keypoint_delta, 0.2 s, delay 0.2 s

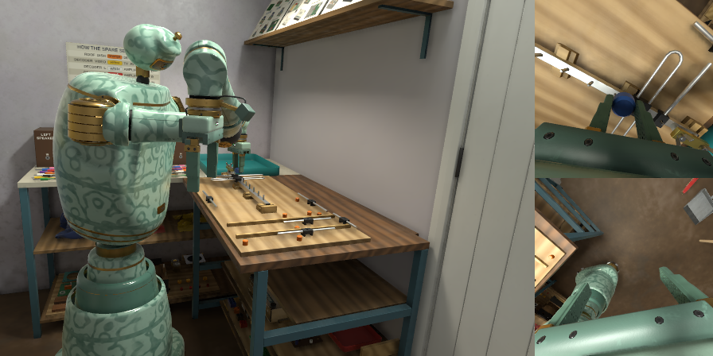R -115 168 692, 0 100 0, -13 0 -99, 110. L -108 332 1567, 1 100 -1, -63 2 78, 35. Base. Camera 440, 1 23 97, 100 -6 0

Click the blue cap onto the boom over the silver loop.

R501501500 L488503535521500478477501530 B500500500
